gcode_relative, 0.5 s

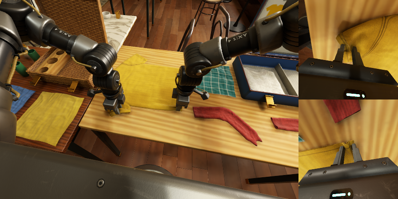R 477 -73 14, 0 0 -100, -100 2 0, 24. L 407 217 14, 0 0 -100, 100 -1 0, 24. Base. Head 10 55. Camera 119 13 553, 56 10 -82, 17 -98 0

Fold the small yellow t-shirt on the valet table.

T1 G91 G1 X4.6 Y0.0 Z0.1 A-0.1 B0.2 C-0.1 S16.1
T2 G91 G1 X4.3 Y0.0 Z0.2 A0.0 B0.0 C0.0 S16.2
